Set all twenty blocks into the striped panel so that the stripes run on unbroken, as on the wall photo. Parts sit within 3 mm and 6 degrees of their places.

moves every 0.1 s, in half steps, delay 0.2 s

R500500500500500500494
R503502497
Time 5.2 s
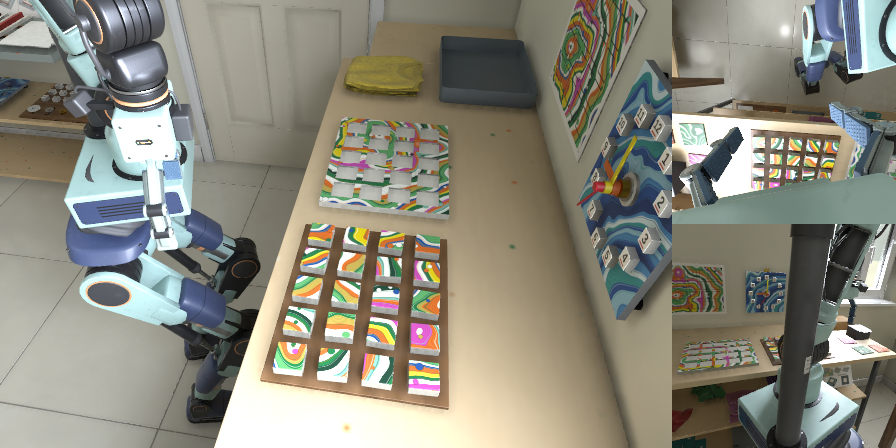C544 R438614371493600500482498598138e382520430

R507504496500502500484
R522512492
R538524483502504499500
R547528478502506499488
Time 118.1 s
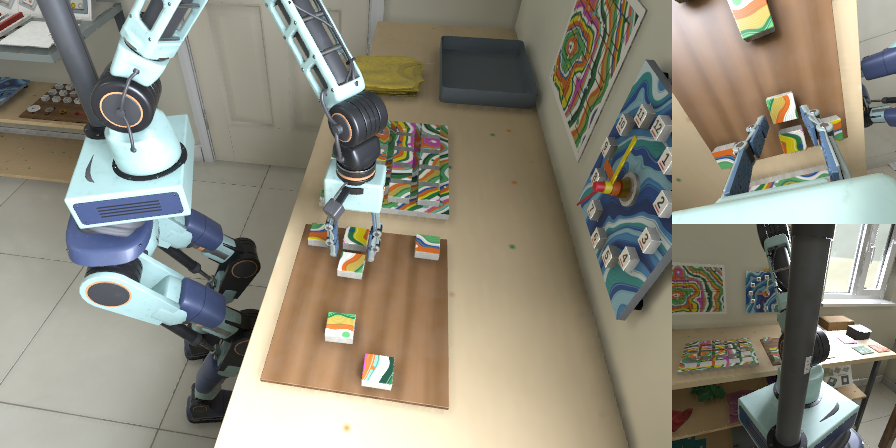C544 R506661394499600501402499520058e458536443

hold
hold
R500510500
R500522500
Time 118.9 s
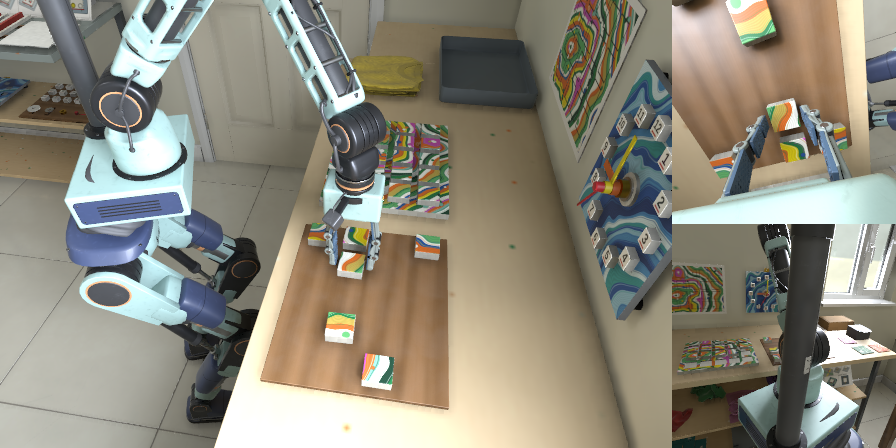C544 R505665392499600500402499520058e460538441

hold
hold
R500502500500500500492
R500500500
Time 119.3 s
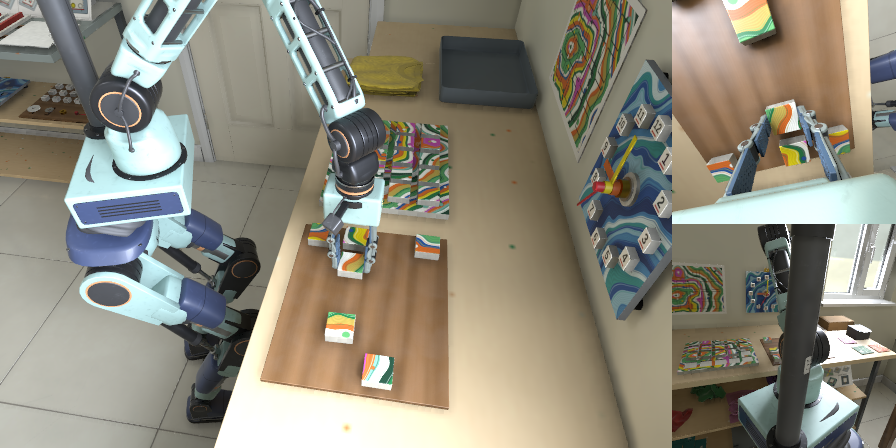C544 R505667392499600500402499520047e461539441

R500494500
R498486501e494494511
R500468506499504498500
R503456516500510500500
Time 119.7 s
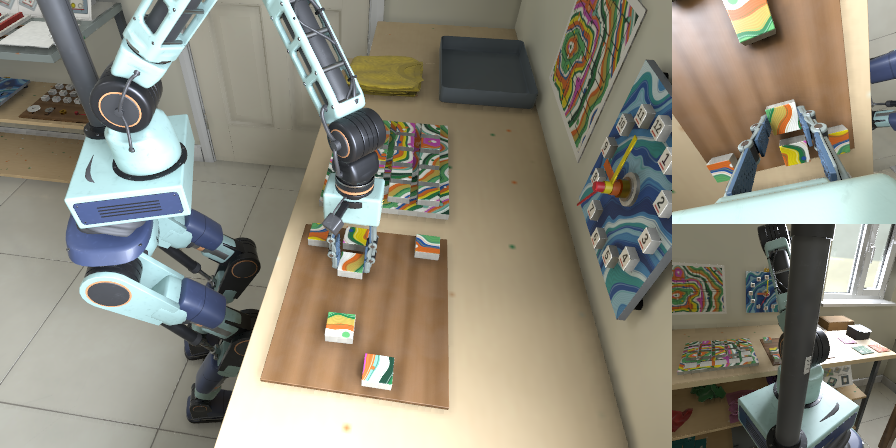C544 R505667392499600500402499520047e461539441

R509454537500528500500
R515460564500550500500
R519476586500570500500
R521492601501586502500e494506576
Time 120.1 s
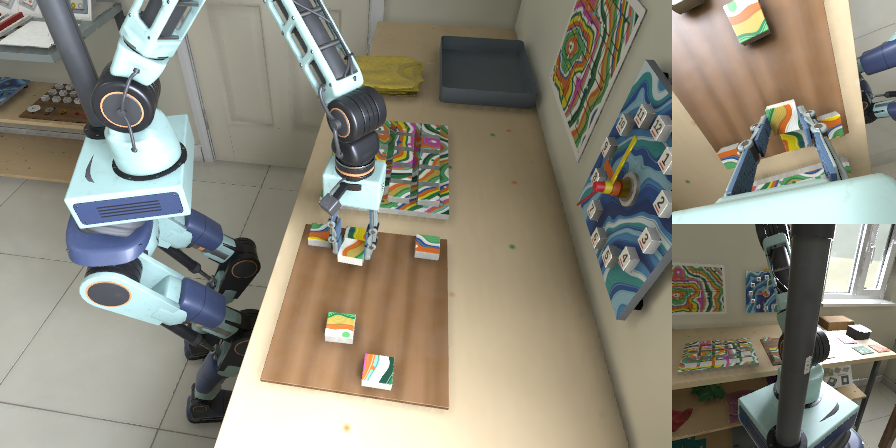C544 R506658396500600500405500530047e456535446

R524502604501594502500e498516584
R525506605500594500500e495520583
R523510607502594499500e494524582
R522514605502592499500e496528580
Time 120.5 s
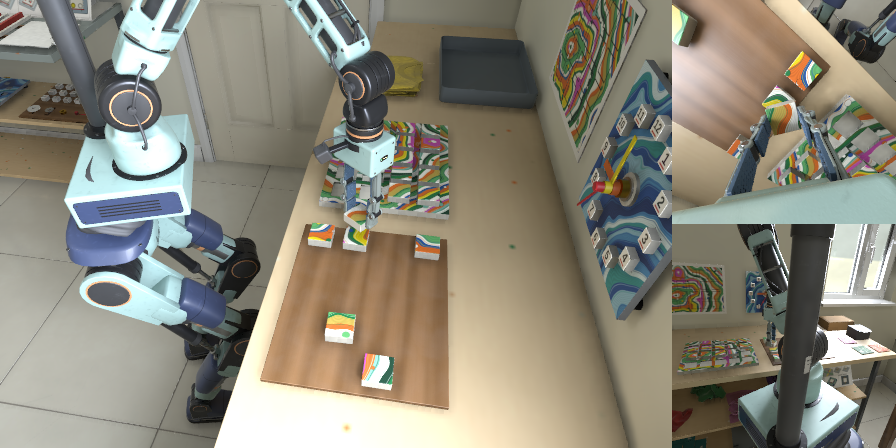C544 R511655416499600499438500578047e454536461

R522516592500578500500e496530569
R517516578500560500500e496528556
R510512552502538499500e496520535
R507506526502518499500
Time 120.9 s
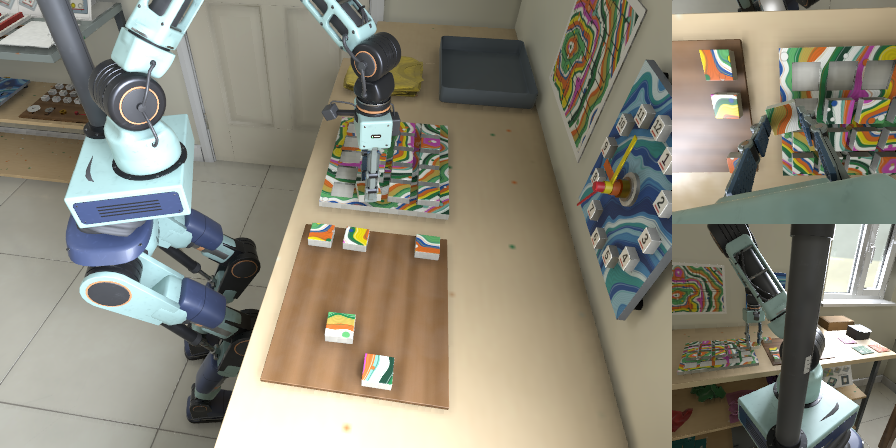C544 R516658438500600499499501600047e453542479

R502504509
R500502503
hold
hold
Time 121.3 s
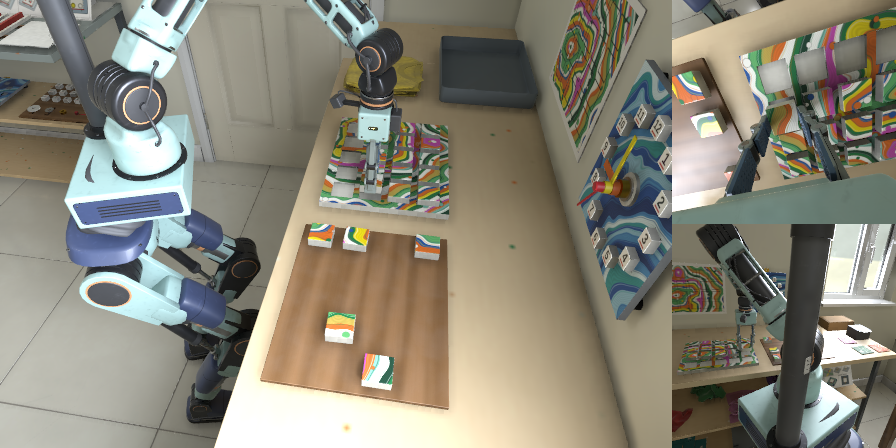C544 R518660446500600499517501599047e452545484

R500510500503500500500
R502520499504502499500
R502526499
R500524500502500499500
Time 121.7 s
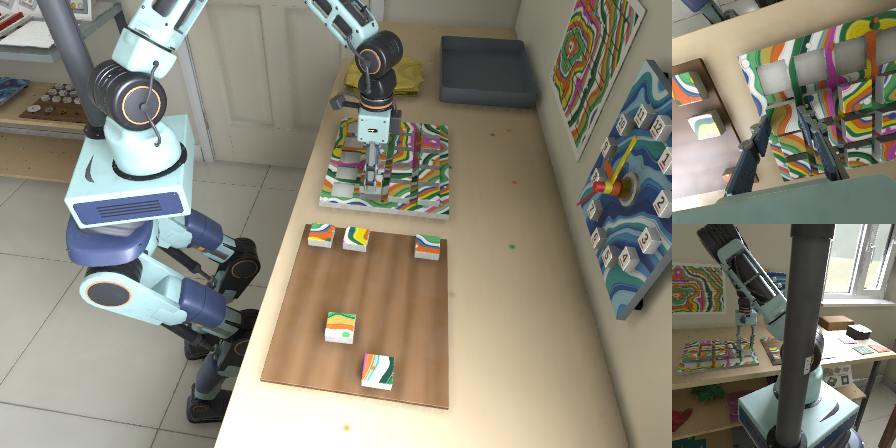C544 R518661446500600501517499599047e453545484

R500516500
R499510498500500500510
R500504500500500500504
hold
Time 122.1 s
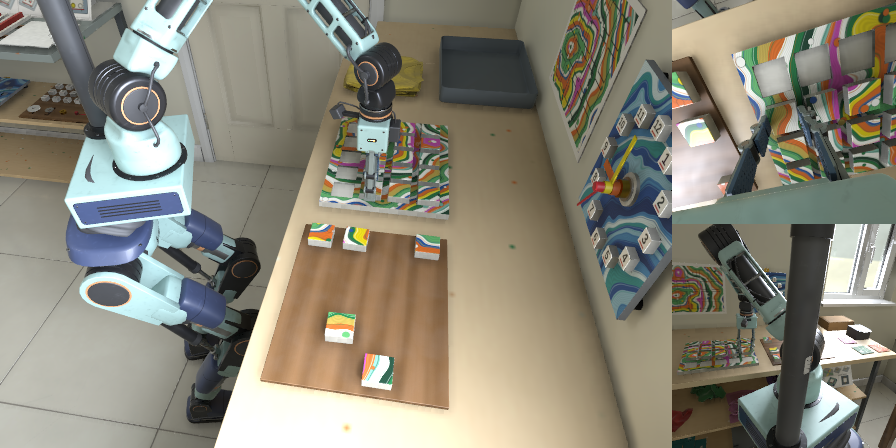C544 R518666446501600502517498598047e455546483

hold
hold
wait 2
R500486500
R500472500
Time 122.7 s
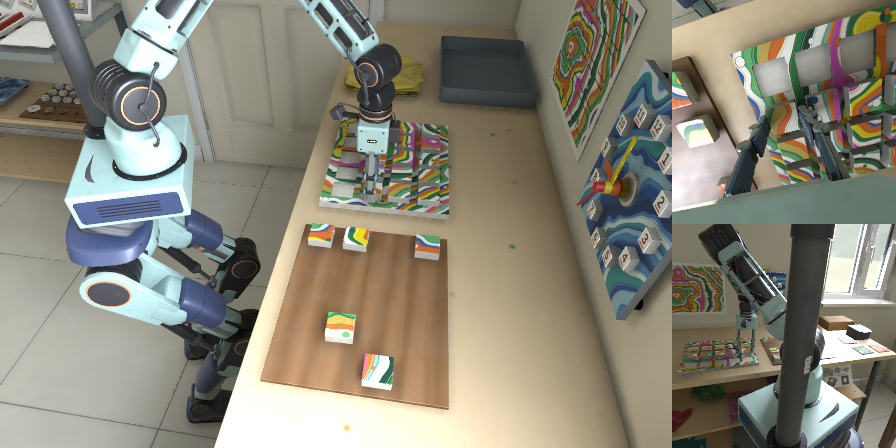C544 R518666446501600502517498598051e455546483

R502462496500496500500
R508462488500490500507
R518470469500472500500e510494478
R531482450500450500500e528502465
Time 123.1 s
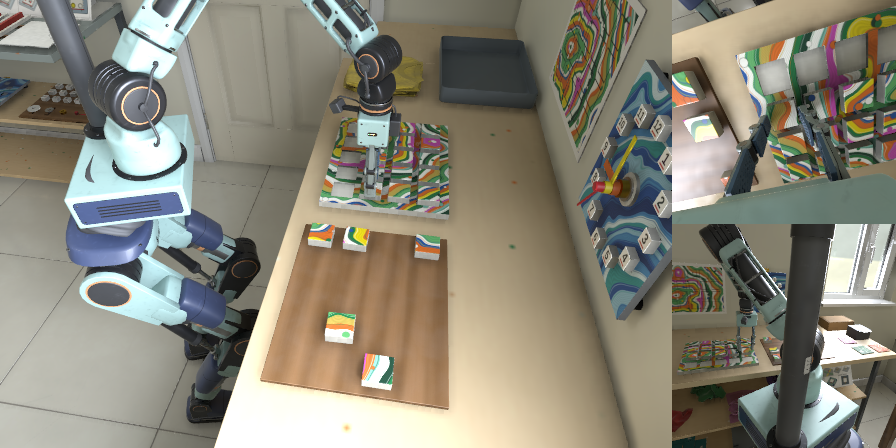C544 R518661446501600502516498599051e453544482

R543492434500428500500
R550498423498414501500
R551502419499406498500
R553506417499404498500e546520431
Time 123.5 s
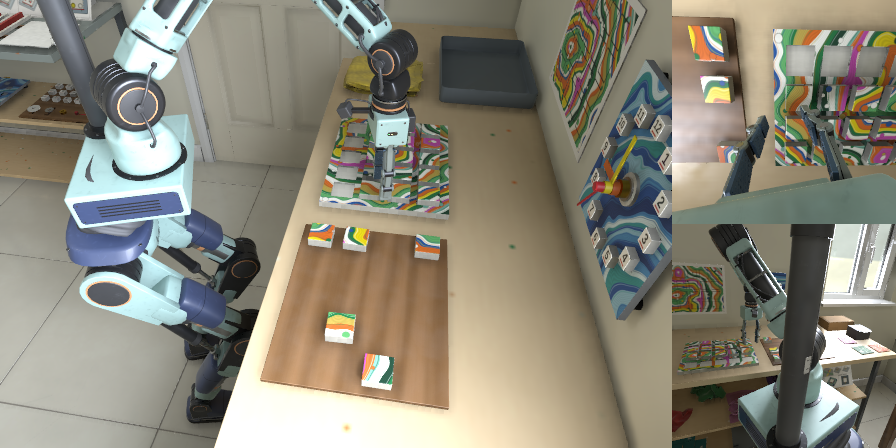C544 R524656436500600502481498598058e458544474

R551510419499406498500e544526435
R551516421499408498500e542530432
R545518427500420497500e536530437
R537518439500440497500e529530448
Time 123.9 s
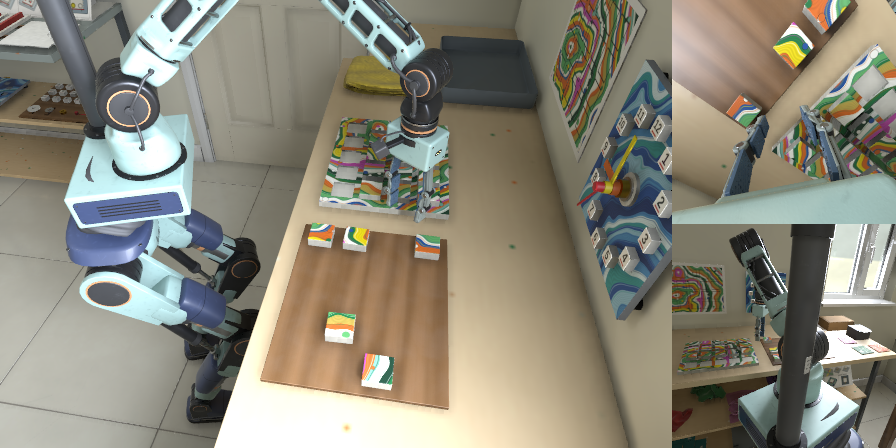C544 R535657418498600501422498563058e469548459

R526514459497464497500e518520466
R513508478499482498500e507510483
R505502493
hold
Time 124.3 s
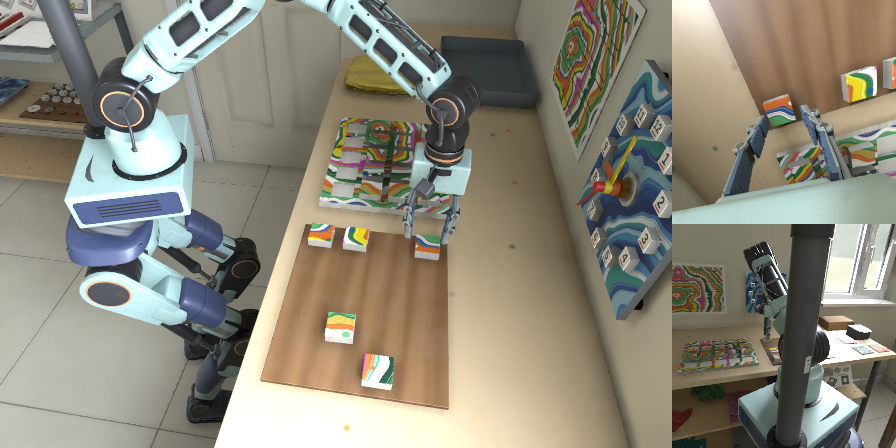C544 R543661405499600501403498523058e476555447

hold
hold
R500510500
R501522502
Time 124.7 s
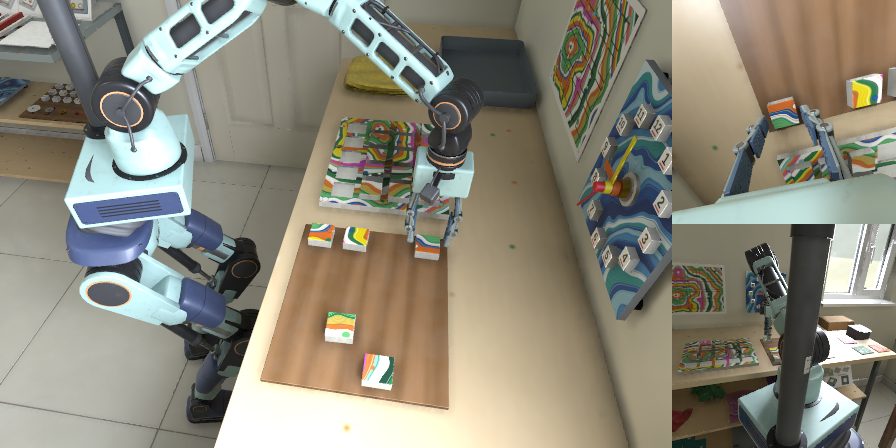C544 R544662404499600500402499518058e476556446

R500526500500502500500
R500522500500502500483
R500514500
R502506499
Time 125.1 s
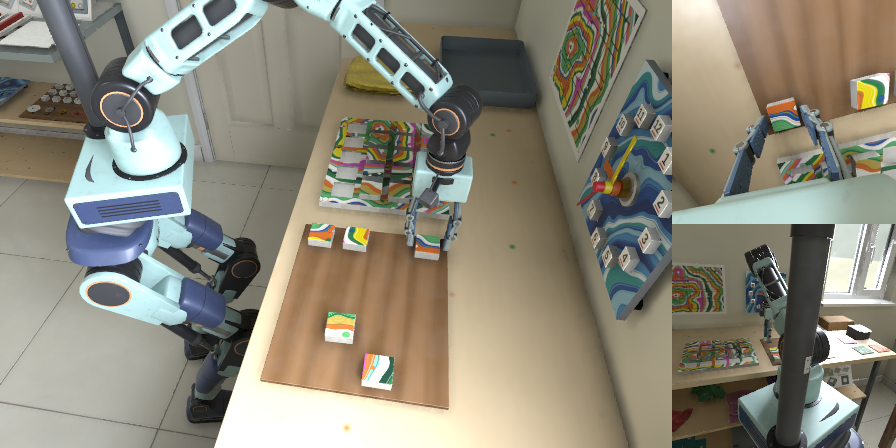C544 R544665404499600500402499519058e477557446

R502502499
hold
R500502500499500498492
R500500500
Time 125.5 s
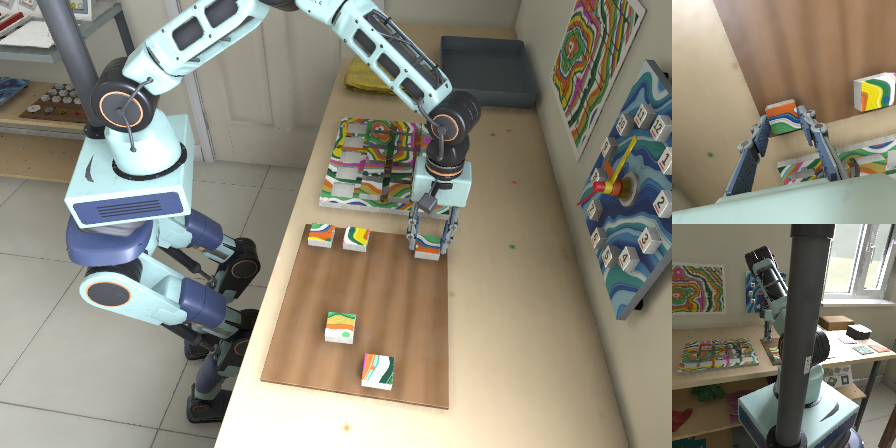C544 R544667404499600500402499519047e478558446

R500494500500500500500
R500486500
R498468507500502500500
R493454519500506500500
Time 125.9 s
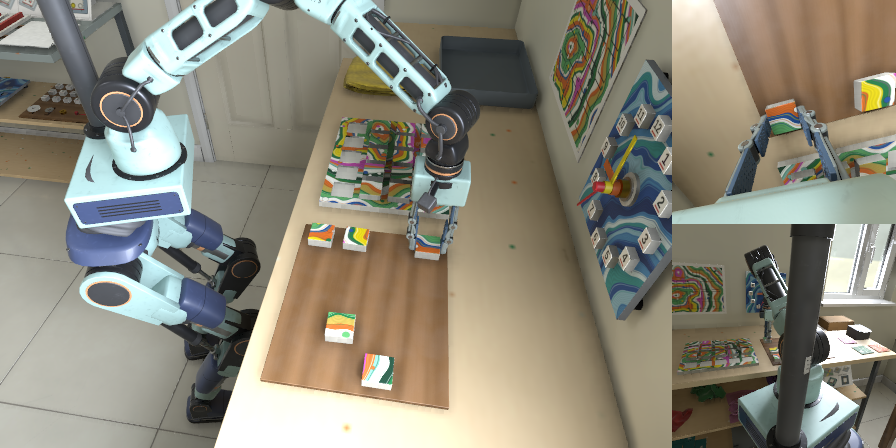C544 R544667404499600500402499519047e477557446

R485452547500516500500
R477462578500528500500
R470476606500542500500e460468577
R464490624501552502500
